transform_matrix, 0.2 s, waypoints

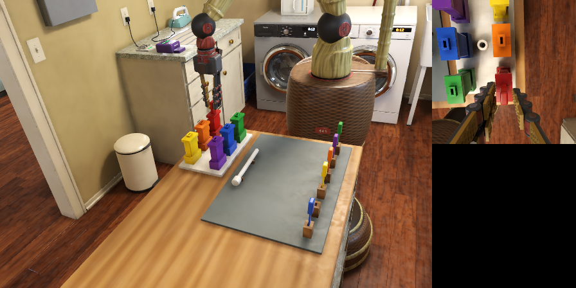R 408 -389 157, 0 0 -100, -10 -100 0, 28. Base. Camera 1490 108 708, -77 -36 -53, -36 93 -10
matrix: 0.995 -0.097 0.002 0.408 -0.097 -0.995 0.000 -0.389 0.002 -0.001 -1.000 0.157; gripper: 0.028
base: 0.000 0.000 0.000

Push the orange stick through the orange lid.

matrix: 0.995 -0.097 0.004 0.411 -0.097 -0.995 -0.001 -0.379 0.004 0.001 -1.000 0.191
